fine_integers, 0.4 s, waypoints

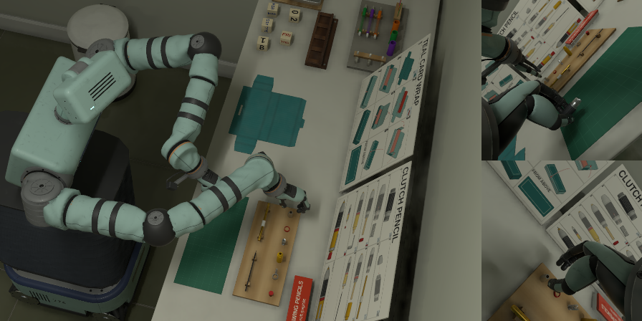R 737 -13 63, 0 0 -100, 100 8 0, 28, tips 12 19 104, 18 59 105, 4 60 105. L 529 -39 54, 1 0 -100, -100 3 -1, 10, tips 13 -26 105, 18 -49 105, 4 -48 106. Base. Camera 794 -970 1777, -11 52 -84, 97 24 2
73666,-1272,6251,-21289,-23073,-35,2758,1239,1943,10415,1769,5929,10504,354,5992,10511,52876,-3906,5351,-21889,22471,-118,979,1337,-2626,10472,1753,-4898,10508,378,-4833,10563,0,0,0

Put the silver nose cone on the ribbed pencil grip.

73671,-1248,6236,-21295,-23081,-24,2798,1215,1871,10437,1765,5949,10446,354,6007,10516,52675,-3409,6716,-16993,24821,-1567,21,1437,-4726,9672,1681,-3584,9946,337,-4103,10250,-5,15,-1
